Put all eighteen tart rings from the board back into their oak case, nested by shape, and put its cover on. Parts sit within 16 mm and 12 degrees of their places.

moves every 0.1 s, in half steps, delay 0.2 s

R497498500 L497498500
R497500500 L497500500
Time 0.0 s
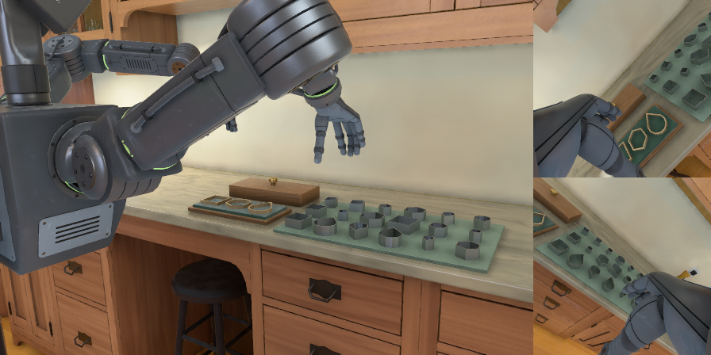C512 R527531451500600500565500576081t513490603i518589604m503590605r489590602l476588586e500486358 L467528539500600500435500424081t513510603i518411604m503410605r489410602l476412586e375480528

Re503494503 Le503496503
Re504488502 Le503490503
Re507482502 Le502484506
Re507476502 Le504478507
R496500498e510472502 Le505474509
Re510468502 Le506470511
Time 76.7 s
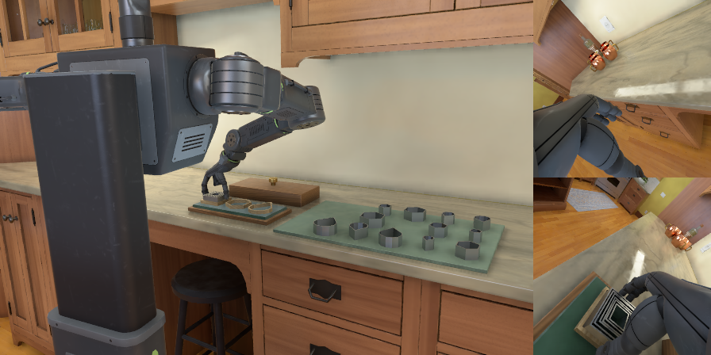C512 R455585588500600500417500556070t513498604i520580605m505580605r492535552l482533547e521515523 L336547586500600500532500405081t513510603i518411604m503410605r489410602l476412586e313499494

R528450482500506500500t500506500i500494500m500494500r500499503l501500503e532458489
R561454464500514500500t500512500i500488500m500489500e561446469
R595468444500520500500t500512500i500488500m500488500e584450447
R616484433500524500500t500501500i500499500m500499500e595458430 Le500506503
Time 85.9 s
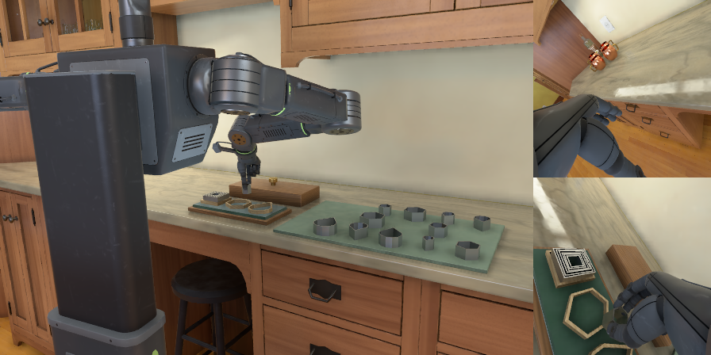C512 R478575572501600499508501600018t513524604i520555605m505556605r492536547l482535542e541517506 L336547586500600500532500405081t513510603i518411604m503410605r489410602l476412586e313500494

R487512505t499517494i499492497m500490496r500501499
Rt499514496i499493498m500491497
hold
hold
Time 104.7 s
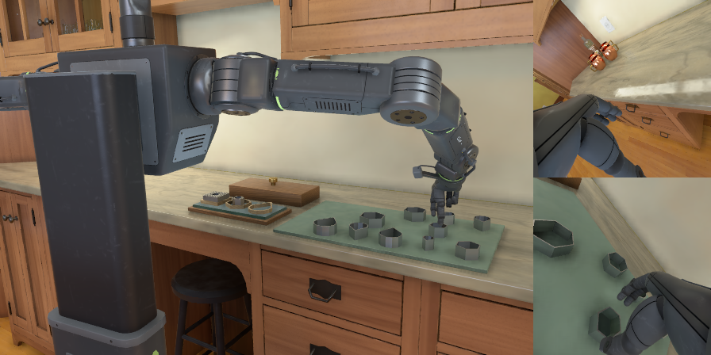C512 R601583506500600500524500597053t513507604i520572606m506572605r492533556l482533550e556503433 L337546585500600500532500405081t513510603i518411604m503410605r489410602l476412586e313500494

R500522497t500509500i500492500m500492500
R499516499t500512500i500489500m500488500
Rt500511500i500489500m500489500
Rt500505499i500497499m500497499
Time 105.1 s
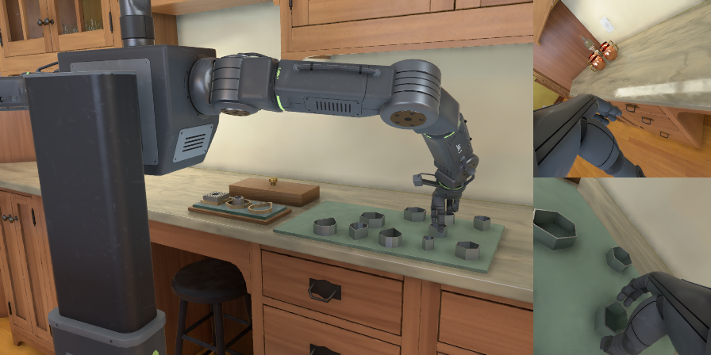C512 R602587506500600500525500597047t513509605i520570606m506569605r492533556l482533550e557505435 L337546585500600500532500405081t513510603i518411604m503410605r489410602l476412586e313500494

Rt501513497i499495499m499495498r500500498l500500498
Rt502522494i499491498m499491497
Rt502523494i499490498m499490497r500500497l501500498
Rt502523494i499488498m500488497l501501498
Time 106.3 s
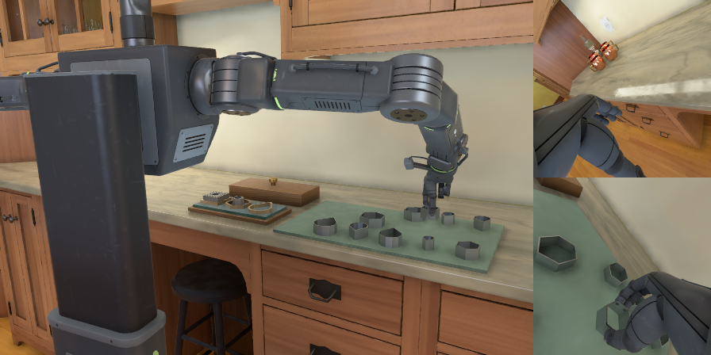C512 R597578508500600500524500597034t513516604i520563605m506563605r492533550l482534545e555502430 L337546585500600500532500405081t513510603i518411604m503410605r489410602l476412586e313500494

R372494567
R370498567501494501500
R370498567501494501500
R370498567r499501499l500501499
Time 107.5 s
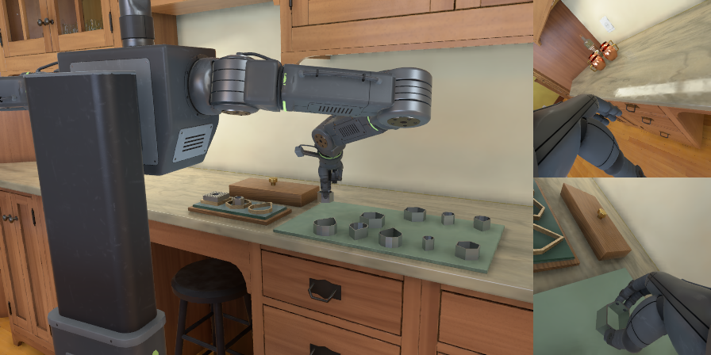C512 R536574541500600500516500599034t513517604i520563605m505563605r491535547l482536542e559507451 L337547585500600500532500405081t513510603i518411604m503410605r489410602l476412586e313500494

R371498566
R371498566500494500500
R370498565e454530632
R370498565500494500500e444526631
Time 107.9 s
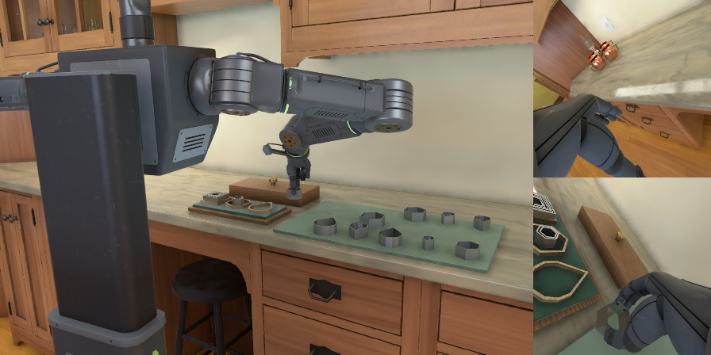C512 R513574554500600500513500599034t513517604i520563605m505563605r491536547l482535542e558512471 L337547586500600500532500405081t513510603i518411604m503410605r489410602l476412586e313500494

R371498563e436522626
R374498563503494500500e427522618
R385500557e425522602
R400504549503496500500t501523493e430518585
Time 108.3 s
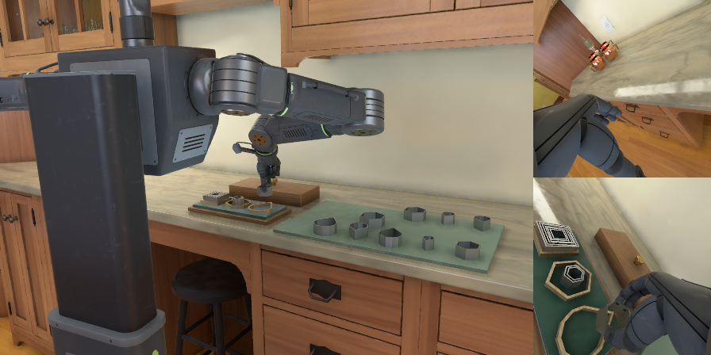C512 R492574565500600499510501599034t513517604i520563605m505563605r491536547l482535542e550516492 L336547586500600500532500405081t513510603i518411604m503410605r489410602l476412586e313500494

R422508537
R447516525501498501500
R469516513
R486512503
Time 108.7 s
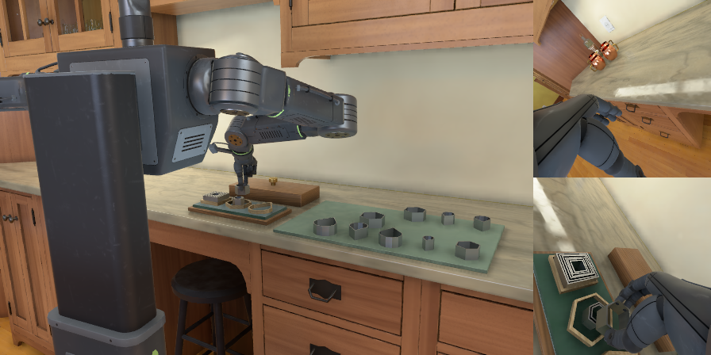C512 R476575573500600500508500600034t512517604i520563605m505563605r491536547l482535542e539519507 L336547586500600500532500405081t513510603i518411604m503410605r489410602l476412586e313500494

hold
hold
hold
R503502500501500499500
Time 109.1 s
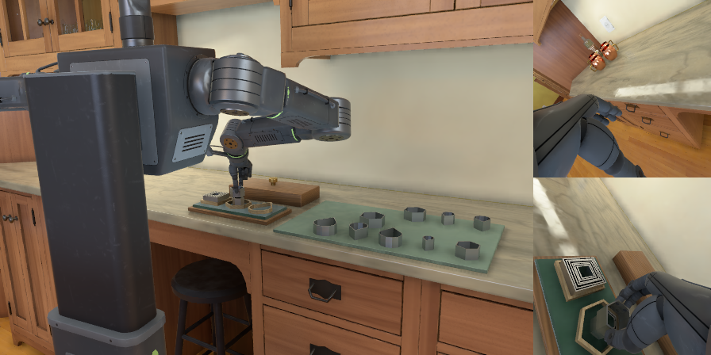C512 R473577575500600500508500600034t512517604i520563605m505563605r491536547l482535542e535521510 L336547585500600500532500405081t513510603i518411604m503410605r489410602l476412586e313500494

R504506501501498499500
R504512501
R503514500
R503518497
R500522497
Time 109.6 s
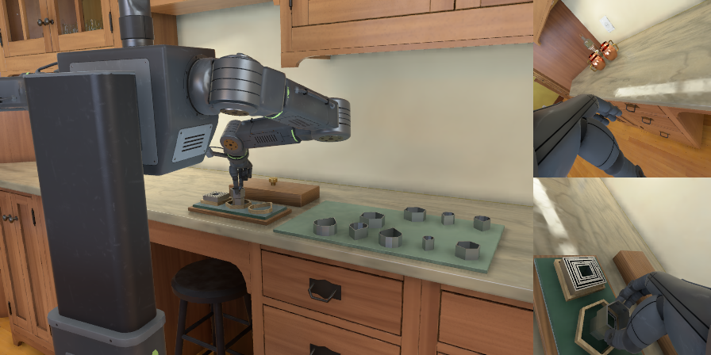C512 R474578575500600501507499600034t512517604i520563605m505563605r491536547l482535542e535522510 L336547586500600500532500405081t513510603i518411604m503410605r489410602l476412586e313500494

R500524497
R500524497
R503522497
R503518497
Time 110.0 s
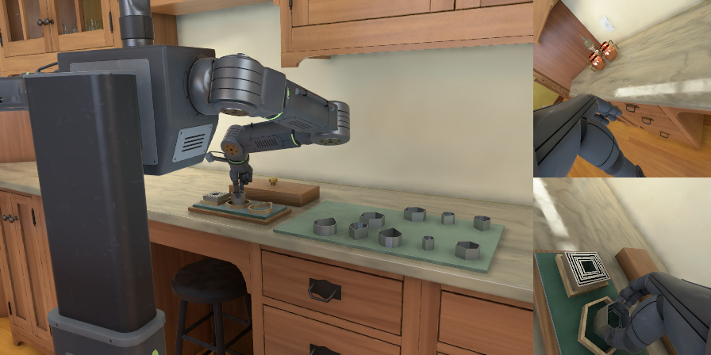C512 R474582575500600501507499600034t512517604i520563605m505563605r491536547l482535542e535524510 L336547586500600500532500405081t513510603i518411604m503410605r489410602l476412586e313500494

hold
R500504497
hold
hold
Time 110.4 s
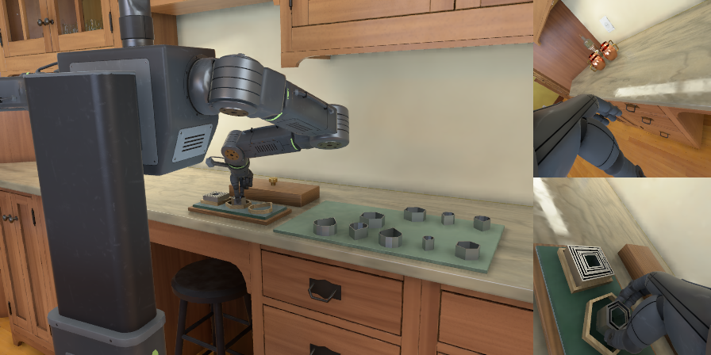C512 R474585575500600501507499600034t512517604i520563605m505563605r491536547l482535542e534526509 L336547586500600500532500405081t513510603i518411604m503410605r489410602l476412586e313500494

hold
Rt501512498i499494499m500494498
R501500499t501500500i500499500m500499500
Rt500499500i500501500m500501500
Rt500499500i500502500m500502500
R501500496t500499500i500503500m500502500
Rt500498500i500503500m500503500
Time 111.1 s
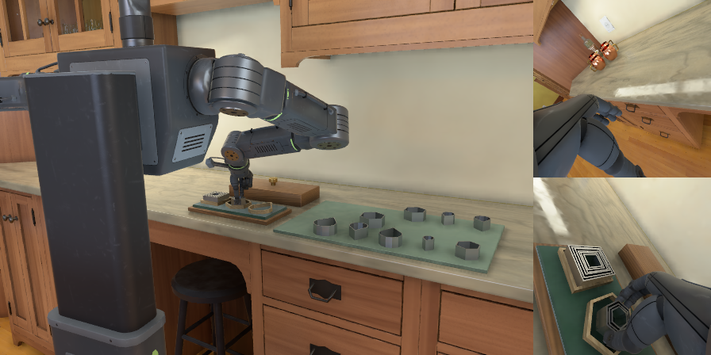C512 R474585575500600501507499600038t512514604i520564606m505564605r491536547l482535542e534526509 L336547586500600500532500405081t513510603i518411604m503410605r489410602l476412586e313500494

Rt500494500i500505500m500506500r500500502l500499503
Rt500495500m500504500r500499503l500499502
Rr500499506l501498505
Rr500499505l500499502
Rl501498503
R501496499l501499502
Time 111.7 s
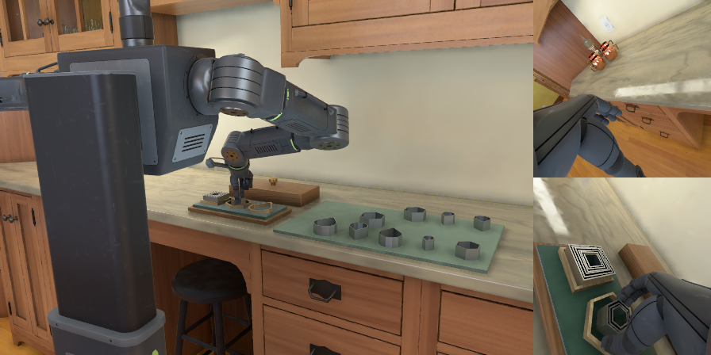C512 R474585575500600501507499600048t512509604i520570606m505570605r491535550l482534545e534526509 L336547586500600500532500405081t513510603i518411604m503410605r489410602l476412586e313500494

R503484497r500500502l501499502
R504462496
R523450481499502501500t500495500i500505500m500506500l500500501e528466488
R555454455t500494500i500506500e551464460
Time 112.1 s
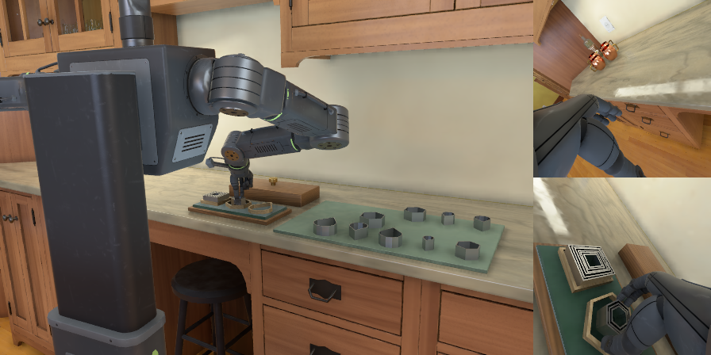C512 R474585575500600501507499600048t512509604i520570605m505570605r492534554l482532548e534526509 L336547586500600500532500405081t513510603i518411604m503410605r489410602l476412586e313500494

R586468430e575464425
R606482415l500500501
R614492409
R615498408
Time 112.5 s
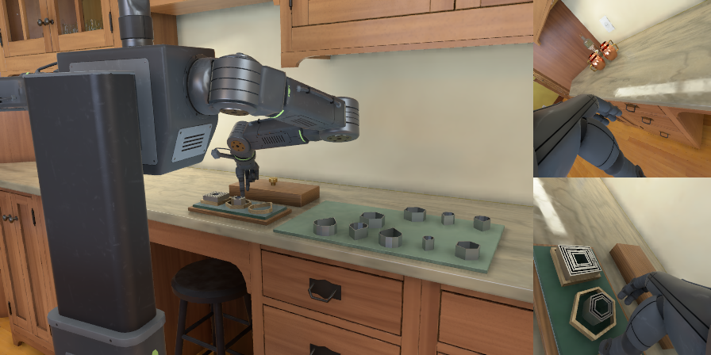C512 R481578570500600501508499600059t512504604i520575606m505575605r492534555l482532549e541520504 L336547586501600500532500405081t513510603i518411604m503410605r489410602l476412586e313500494

R615500408
R615500408e553464361
R615500408e542458357
R615500408
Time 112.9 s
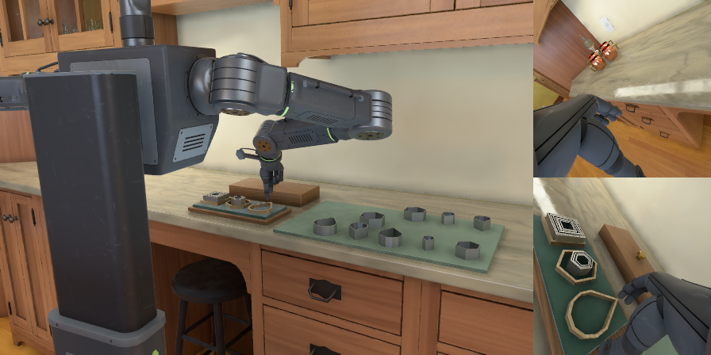C512 R499577556500600501508499600060t512503604i520576606m505575605r492534555l482532550e554517483 L336547585501600500532500405081t513510603i518411604m503410605r489410602l476412586e313499494

R615500408
R617500409
R617500409
R614500409
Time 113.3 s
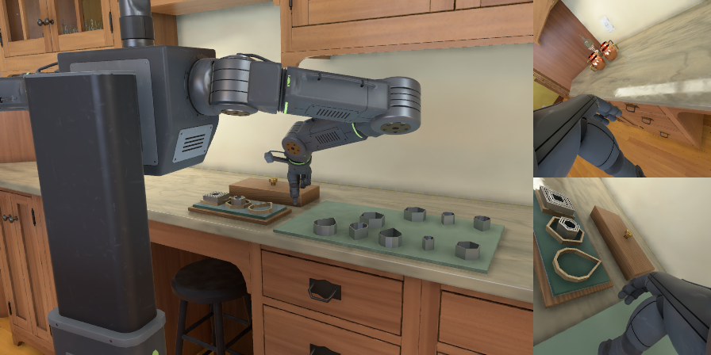C512 R518577541500600501508499600060t512503604i520576606m505575605r492534555l482532550e559510460 L337547585501600500532500405081t513510603i518411604m503410605r489410602l476412586e313500494

R614500409
R614500409
R615500411
R615498411
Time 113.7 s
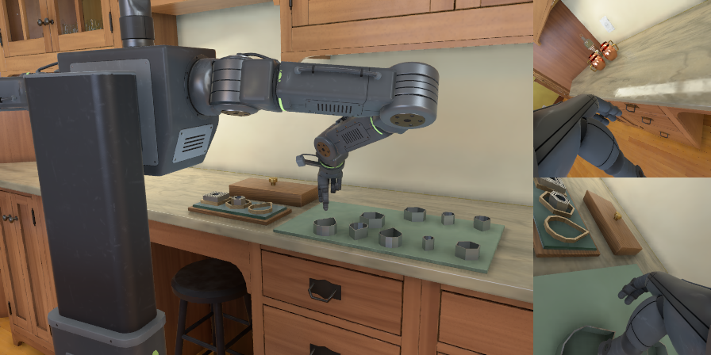C512 R536577526500600500507500600060t512503604i520576606m505575605r492534555l482532550e557505437 L337547585500600500532500405081t513510603i518411604m503410605r489410602l476412586e313500494

R615498411
R615500411
R615500411e471488449
R615500411e476494459
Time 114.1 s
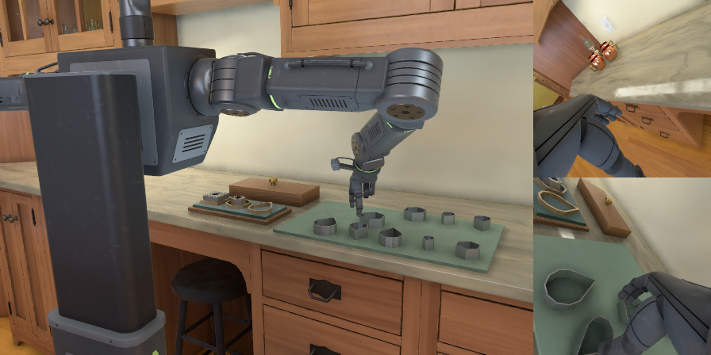C512 R552577514499600500508500600060t512503604i520576606m505575605r492534555l482532550e551500422 L337547585500600500532500405081t513510603i518411604m503410605r489410602l476412586e313500494

R615498411e480504465
R615498411
R614504412501498499500 L500500500
R614508412
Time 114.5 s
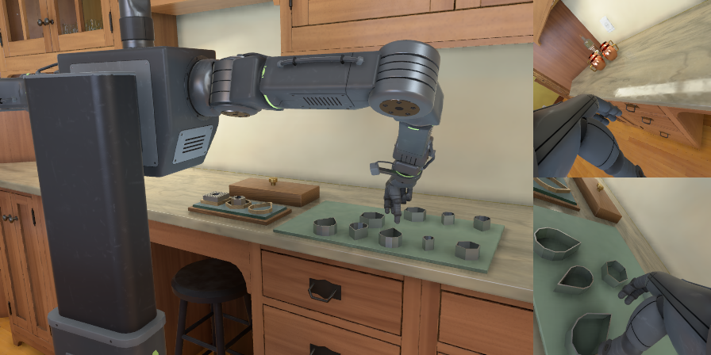C512 R573577497500600500508500600060t512503604i520576606m505575605r492534555l482532550e547498415 L337546585500600500532500405081t513510603i518411604m503410605r489410602l476412586e313500494

R609514418
R600520424
R584522436
R562520451
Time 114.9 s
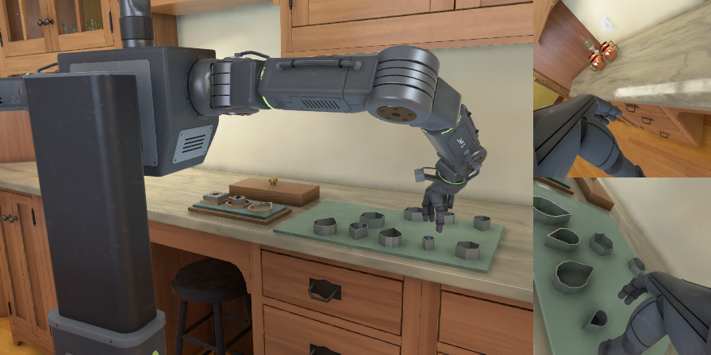C512 R590578484499600501507500600060t512503604i520576606m505575605r492534555l482532550e546501414 L337546585500600500532500405081t513510603i518411604m503410605r489410602l476412586e313500494

R540514469
hold
hold
hold
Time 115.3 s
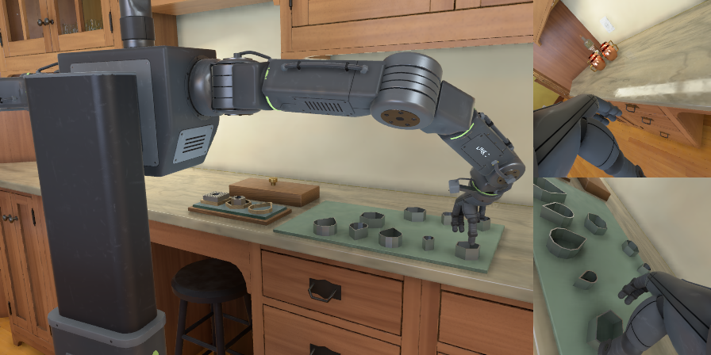C512 R603582474500600501507499600060t512503604i520576606m505575605r492534555l482532550e549503418 L337546585500600500532500405081t513510603i518411604m503410605r489410602l476412586e313500494

hold
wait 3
R496500502
hold
hold
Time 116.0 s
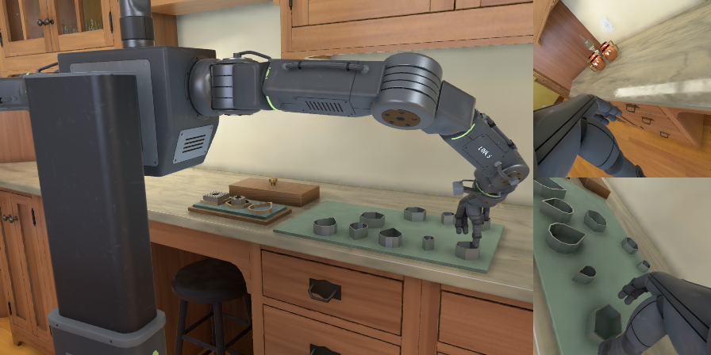C512 R605582473500600500507500600060t512503604i520576606m505575605r492534555l482532550e549503419 L337546585500600500532500405081t513510603i518411604m503410605r489410602l476412586e313500494

hold
hold
R500510497
R501520496
R501528496
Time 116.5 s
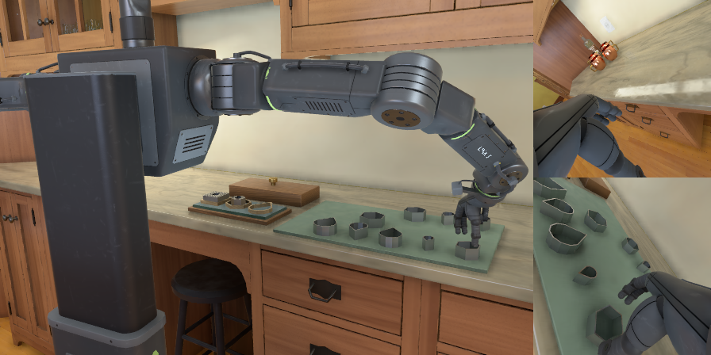C512 R604583473500600500507500600060t512503604i520576606m505575605r492534555l482532550e549503418 L337546585500600500532500405081t513510603i518411604m503410605r489410602l476412586e313500494

R500528497t500504500i500498500m500497500
R500522497t500510500i500492500m500492500
R501516499t500513500i500489500m500488500
R500508500t500511500i500489500m500489500
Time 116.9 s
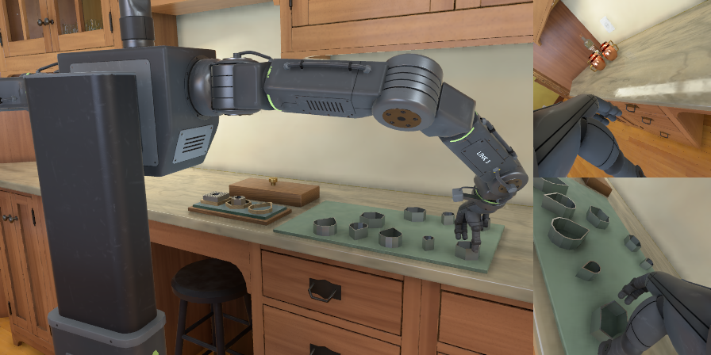C512 R604586473500600501507499600059t512503604i520575606m505575605r492534555l482532550e550503421 L337546585500600500532500405081t513510603i518411604m503410605r489410602l476412586e313500494

Rt500504500i500495500m500498500
Rt500504500i500499500m500498500
Rt501514498i499495499m500494498r500500498l500501498
Rt502523495i499490498m500489497l501500498
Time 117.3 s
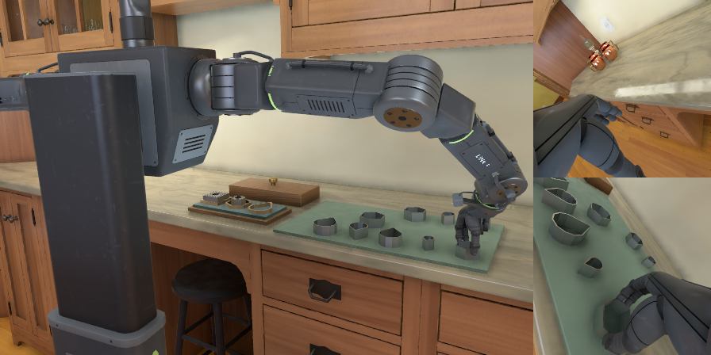C512 R605588473500600501507499600043t512511605i520566606m505566606r492534555l482532550e551504422 L337547585500600500532500405081t513510603i518411604m503410605r489410602l476412586e313500494

Rt502524495i499489498m500488497r500500498
R499488499t502525494i499487498m499486496r500500498l501501498
R497466500r500500498l501500498
R486440509r500500498
R467420524r500500498l500500498
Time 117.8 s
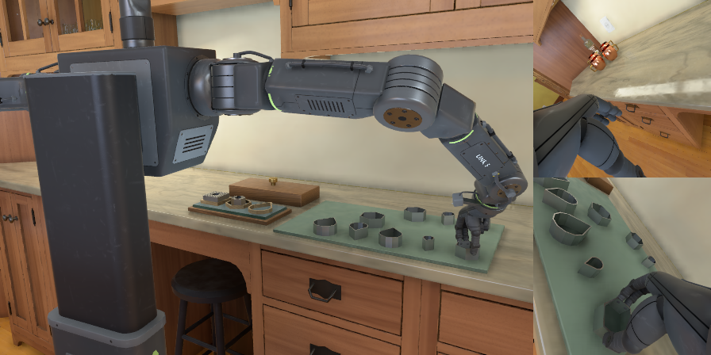C512 R605588472500600500507500600041t513513604i520566605m505566605r492534553l483533547e551504422 L337546585500600500532500405081t513510603i518411604m503410605r489410602l476412586e313500494

R441422543
R416442561m500487497r500500498l500500498
R398466578e482484472
R390484586r500501498l500501498e491486486
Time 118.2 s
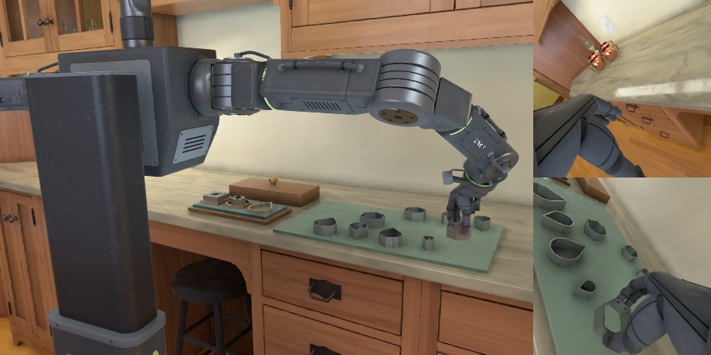C512 R599576477500600500507500600040t513513604i520566605m505566605r492534550l482533545e547501415 L337546585500600500532500405081t513510603i518411604m503410605r489410602l476412586e312500494

R387492589e500490500
R385498589e506490511
R383498588r500501499l500501499
R383498588
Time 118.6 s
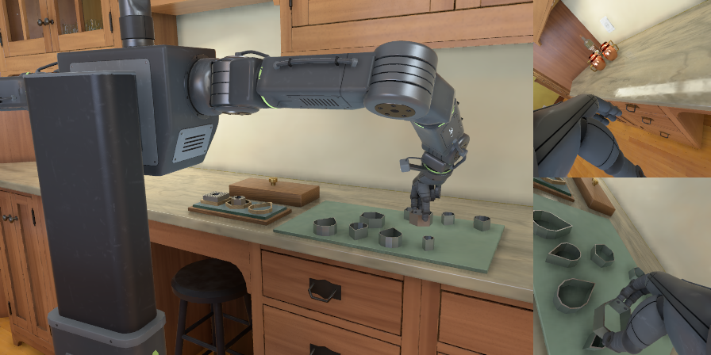C512 R584574489501600500507500600040t513513604i520566605m505566605r492535549l482534543e545499412 L337546585500600500532500405081t513510603i518411604m503410605r489410602l476412586e312500494

R383498588
R383498588
R383498588
R386498588
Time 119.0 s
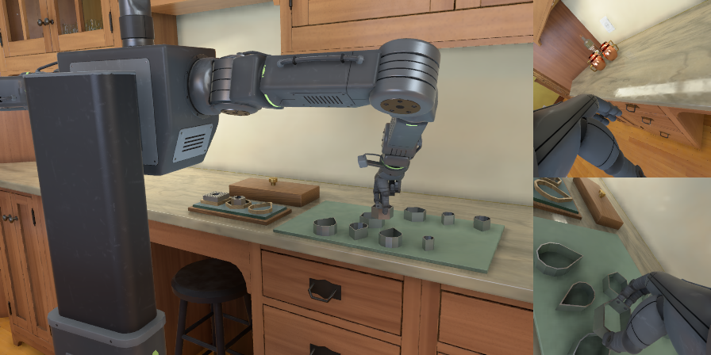C512 R563574505501600500507500600040t513513604i520566605m505566605r492536548l482535543e548498416 L337546585500600500532500405081t513510603i518411604m503410605r489410602l476412586e313499494

R386498588
R386498588
R386498588
R386498585e529534619
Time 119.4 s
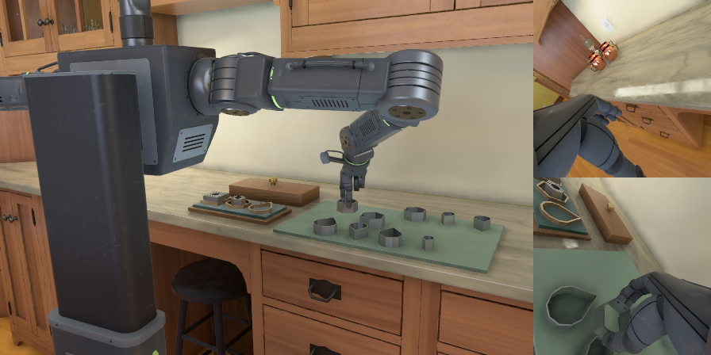C512 R547574518500600500507500600040t513513604i520566605m505566605r492536548l482535542e553501426 L337547585500600500532500405081t513510603i518411604m503410605r489410602l476412586e313499494

R386498585e522534629
R386498585e514534638
R386498585e502532649
R386498585
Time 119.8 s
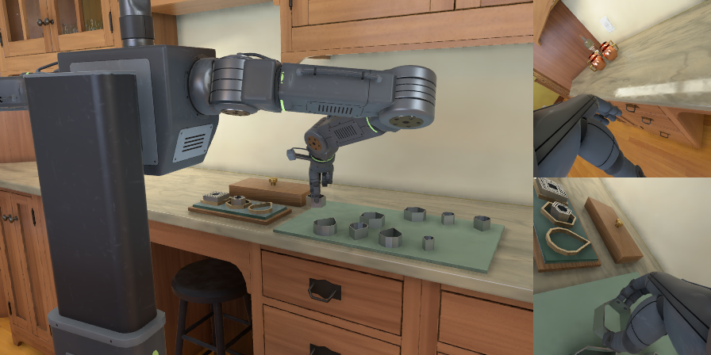C512 R526574534500600500507500600040t513513604i520566605m505566605r492536548l482535542e559506444 L337547585500600500532500405081t513510603i518411604m503410605r489410602l476412586e312500494

R386496585
R386498585
R386498585
R384498584e440530641
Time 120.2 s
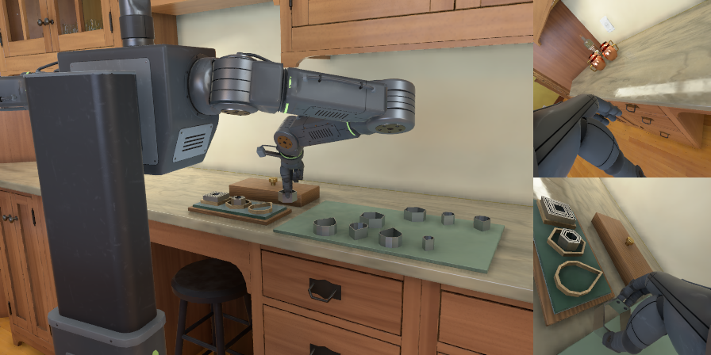C512 R510574547500600500507500600040t513513604i520566605m505566605r492536548l482535542e558512468 L337547586500600500532500405081t513510603i518411604m503410605r489410602l476412586e312499494

R386498582e430526634
R389498582e421522626
R397500576e421520609
R412502566e427516588
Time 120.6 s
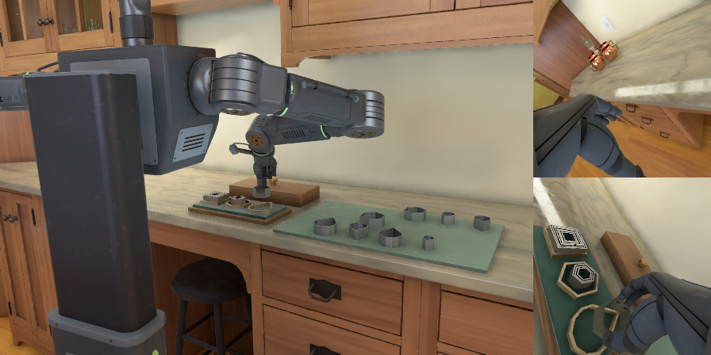C512 R490574563500600500507500600040t513513604i520566605m505566605r492536548l482535542e550517492 L337547586500600500532500405081t513510603i518411604m503410605r489410602l476412586e313499494

R433508549e440514565
R455516532
R474518517
R489512506
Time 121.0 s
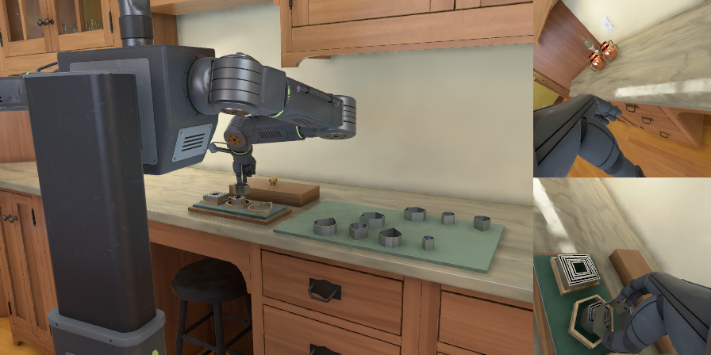C512 R477575573500600500507500600040t513513604i520566605m505566605r492536548l482535542e538520508 L336547586500600500532500405081t513510603i518411604m503410605r489410602l476412586e313499494

hold
hold
hold
hold
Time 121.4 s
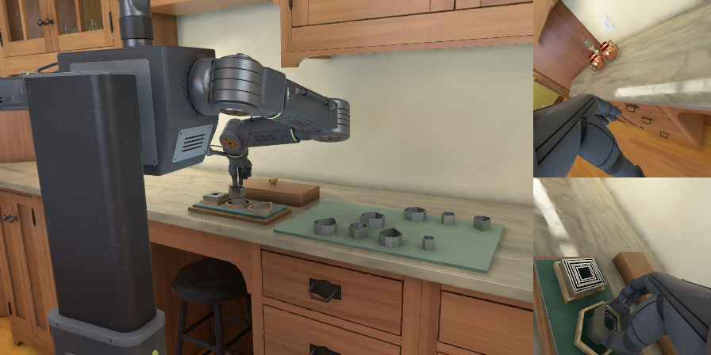C512 R473577575500600500507500600040t513513604i520566605m505566605r492536548l482535542e535522510 L336547586500600500532500405081t513510603i518411604m503410605r489410602l476412586e313500494

hold
R503498497t501525494r499501499
R504498496
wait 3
R503502497500502497500
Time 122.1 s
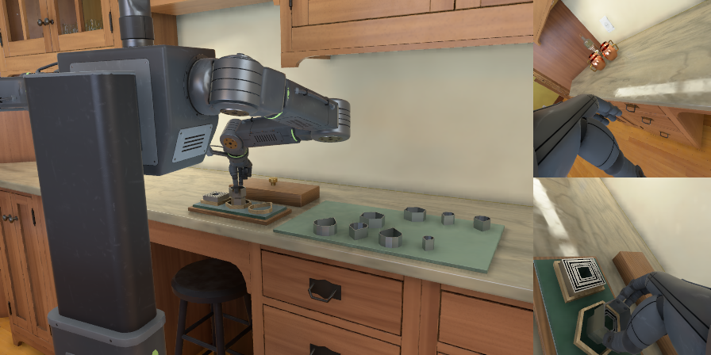C512 R474577575500600500507500600040t512513604i520566605m505566605r491537547l482535542e535522510 L336547586500600500532500405081t513510603i518411604m503410605r489410602l476412586e313500494

R503506497
R503510497
R501514496
R501518496
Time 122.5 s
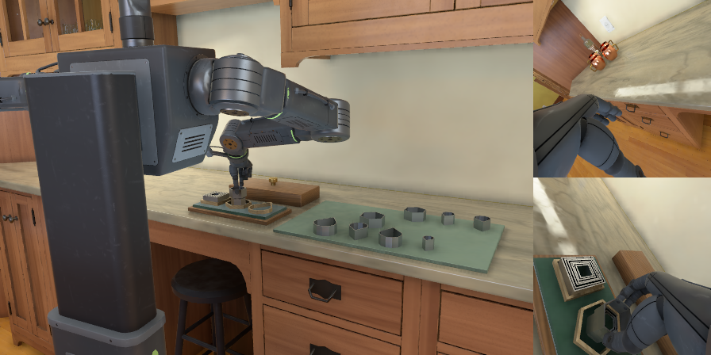C512 R474578575501600500508500600040t512513604i520566605m505566605r491537547l482535542e535522510 L336547586500600500532500405081t513510603i518411604m503410605r489410602l476412586e313500494

R501520496
R500524497
R500524497
R501522499
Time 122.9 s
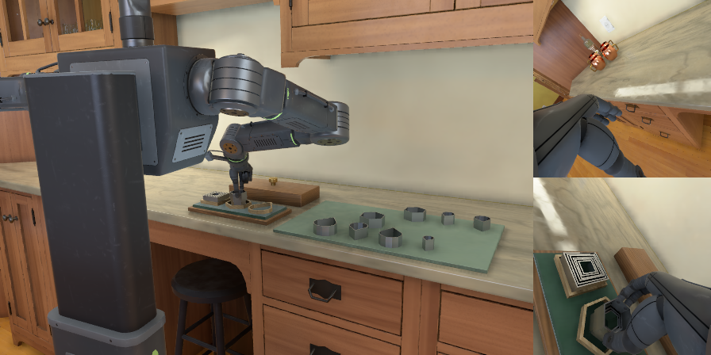C512 R474580575501600500508500600040t512513604i520566605m505566605r491537547l482535542e535524510 L336547586500600500532500405081t513510603i518411604m503410605r489410602l476412586e313500494

R503518497
hold
hold
hold
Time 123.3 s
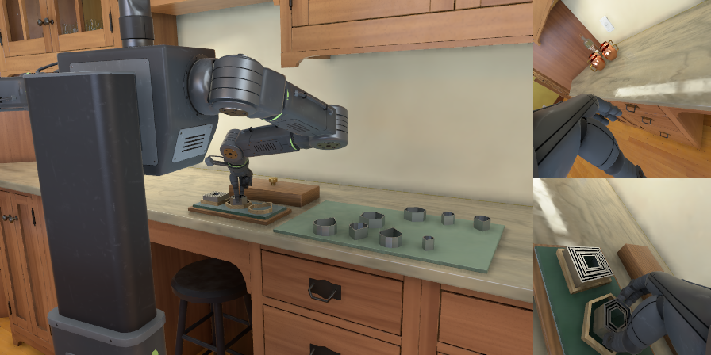C512 R474584575502600500508500600040t512513604i520566605m505566605r491537547l482535542e534526510 L336547586500600500532500405081t513510603i518411604m503410605r489410602l476412586e313500494

R500500497
hold
hold
hold
Rt501519496i499491499m500490497
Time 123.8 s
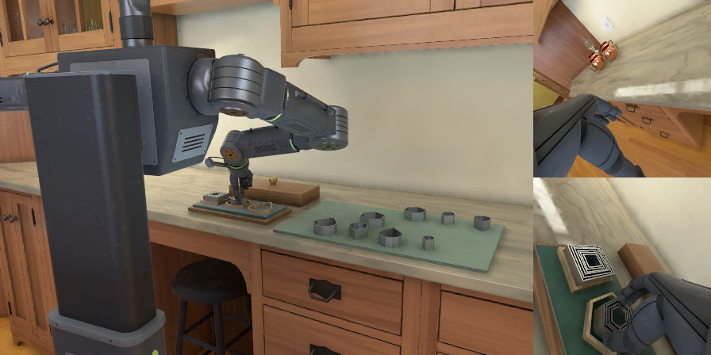C512 R474585575501600500508500600040t512513604i520566605m505566605r491537547l482535542e534526509 L336547586500600500532500405081t513510603i518411604m503410605r489410602l476412586e313500494

Rt500506499i500497499m500496499
R501500499t500499500i500501500m500501500
Rt500499500m500501500
Rt500499500i500502500m500502500
Rt500499500i500503500m500503500
Rt500494500i500506500m500505500r500499501l500500501
Rt501494500m500505500r500500503l500499503
Rt501496500i500503500r500499504l500498505
Rr500498506l500499504
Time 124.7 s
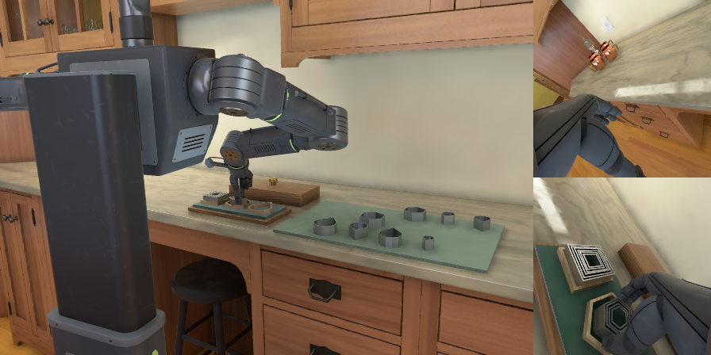C512 R474585575501600500508500600049t512509604i520570605m505570605r491536547l482535542e534526509 L336547586500600500532500405081t513510603i518411604m503410605r489410602l476412586e313500494

Rl500500502
Rr500500502l501500501
R501492496r500500502l501500501
R504474496
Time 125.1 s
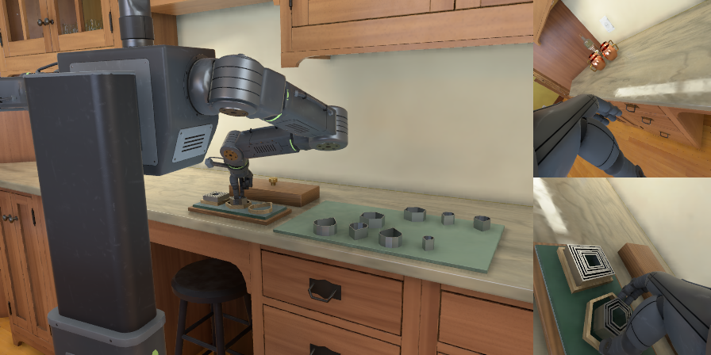C512 R474585575501600500508500600056t513505604i520573605m506573605r491534553l481533547e534526509 L336547586500600500532500405081t513510603i518411604m503410605r489410602l476412586e313500494

R514454494500500503500t500498500i500503500m500503500l500500501e518472495
R549452485t500495500i500506500m500506500l500500501e541464473
R587462474t500495500l500500501e564460445
R617478464e576464421
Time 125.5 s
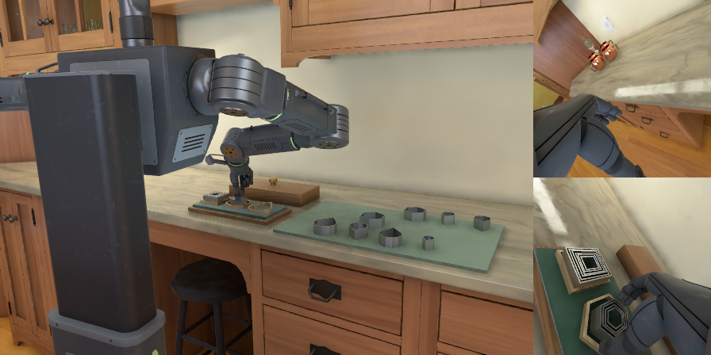C512 R474583575501600500508500600056t513505604i520573605m506573605r491534555l482533548e535525509 L336547586500600500532500405081t513510603i518411604m503410605r489410602l476412586e313500494

R633488459l501500501
R639494459
R639498459
R639498459
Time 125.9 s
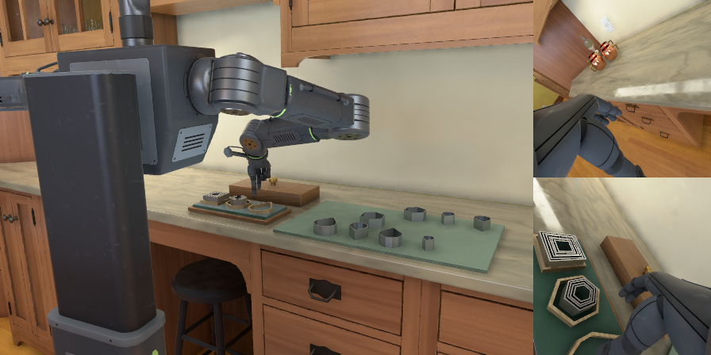C512 R490577570500600500508499600066t513500604i520579605m506579605r491534555l482533549e546519498 L337547586500600500532500405081t513510603i518411604m503410605r489410602l476412586e313499494

R639500459500498500500e544466402
R640500458e536462408
R640500458
R640498458
